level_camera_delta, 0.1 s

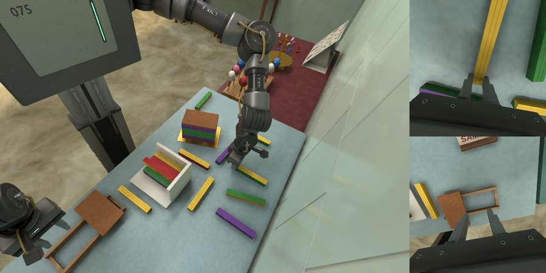R -359 584 112, 0 100 0, -56 0 -83, 42. L 169 719 414, 0 100 0, -56 0 -83, 21. Base. Camera 741, 4 79 61, 100 -5 0

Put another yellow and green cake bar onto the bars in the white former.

R500500500500500500500 L500500500500500500493
